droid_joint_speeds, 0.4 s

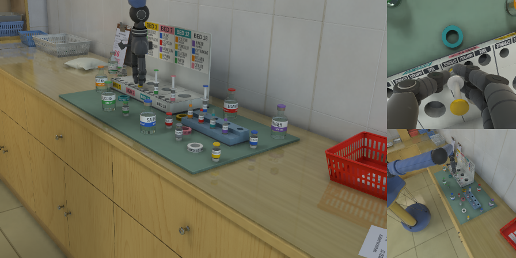R joints -23 110 5 110 -63 9 93, 583 -661 94, 5 1 -100, 90 42 5, 3, tips 0 -12 177, 15 11 178, -15 15 178. Torso joints 662. Base. Camera -1157 -1157 544, 93 14 -34, 17 -99 4

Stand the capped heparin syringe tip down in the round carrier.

[0.00, 0.00, 0.00, 0.00, 0.00, 0.01, -0.04, 0.96, 0.000, -0.020, 0.006, 0.000, 0.016, 0.005, 0.000, 0.021, 0.005, 0.000, 0.000, 0.000, 0.000]
